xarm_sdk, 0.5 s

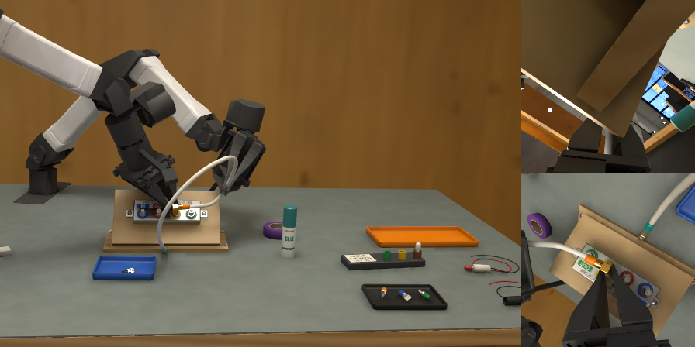R 429 -28 902, 29 37 -88, -65 -60 -47, 12. L 525 -22 939, 1 -100 -6, 90 4 -44, 6. Camera 636 -1194 1255, -4 97 -23, 100 5 5
right.set_servo_cartesian([429.5, -28.5, 902.0, -152.0, 3.6, -45.2])
right.set_gripper_position(134)
left.set_servo_cartesian([525.3, -22.1, 939.0, -98.3, 63.5, 173.3])
left.set_gripper_position(74)

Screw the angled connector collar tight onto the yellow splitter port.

right.set_servo_cartesian([434.7, -24.7, 903.7, -177.4, 11.7, -76.7])
right.set_gripper_position(304)
left.set_servo_cartesian([525.2, -22.4, 938.9, -98.3, 63.6, 173.3])
left.set_gripper_position(57)
